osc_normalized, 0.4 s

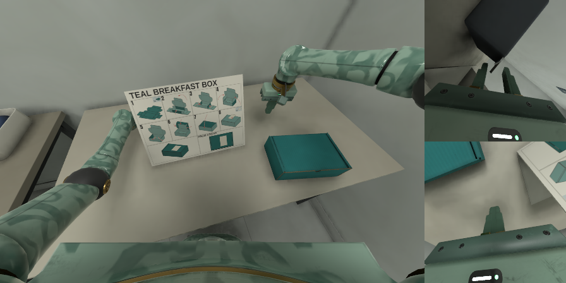R 608 -238 140, 10 1 -99, 1 100 1, 0. L 681 191 81, 59 -78 -22, 45 9 89, 33. Base. Head 0 54. Camera 152 0 550, 58 0 -81, 0 -100 0

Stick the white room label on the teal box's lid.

[0.000, 0.000, 0.000, 0.000, 0.000, 0.000, 1.00, -0.001, 0.002, -0.001, 0.000, 0.000, 0.000, 0.95, 0.000, 0.000, 0.000, 0.000, 0.000]
